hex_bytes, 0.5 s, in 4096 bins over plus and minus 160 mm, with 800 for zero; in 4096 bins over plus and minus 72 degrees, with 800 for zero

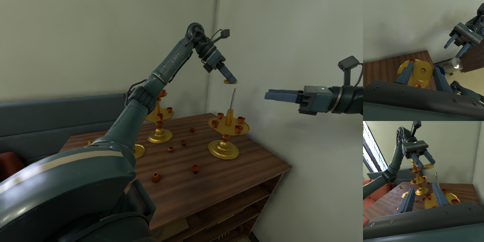R 289 103 386, -75 8 66, 66 0 75, 44. L 195 72 503, 72 68 -11, -14 -2 -99, 51. Base. Head 49 27. Camera 444, 0 46 89, 100 0 0

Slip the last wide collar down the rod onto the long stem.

8008008008008008009928AF7718D37FB7FA7FE9FB800800800800800
